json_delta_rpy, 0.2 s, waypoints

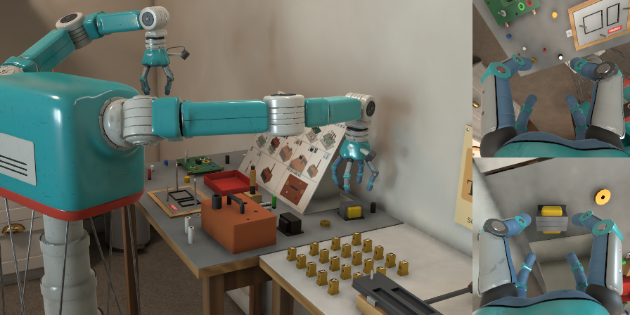R 545 -552 96, 0 0 -100, -14 99 0, 74, tips 0 -43 123, 43 0 123, 0 43 123, -43 0 123. L 413 59 300, 0 0 -100, 0 -100 0, 69, tips 0 41 123, 41 0 123, 0 -41 123, -41 0 123. Base. Camera -828 -1240 638, 75 60 -30, 62 -78 0

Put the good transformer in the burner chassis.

{"right": {"position": {"x": -1.2, "y": 0.9, "z": -27.5}, "grip": 0.59, "thumb": {"thumb_x": 0.0, "thumb_y": -1.0, "thumb_z": 0.0}}, "left": {"position": {"x": 0.1, "y": -0.1, "z": -0.1}, "rotation": {"roll": 0.0, "pitch": -0.1, "yaw": 0.0}, "grip": 0.55, "thumb": {"thumb_x": 0.0, "thumb_y": 0.6, "thumb_z": 0.2}, "index": {"index_x": 0.6, "index_y": 0.0, "index_z": -0.1}, "middle": {"middle_x": 0.0, "middle_y": -0.6, "middle_z": -0.1}, "ring": {"ring_x": -0.6, "ring_y": 0.0, "ring_z": -0.1}}}
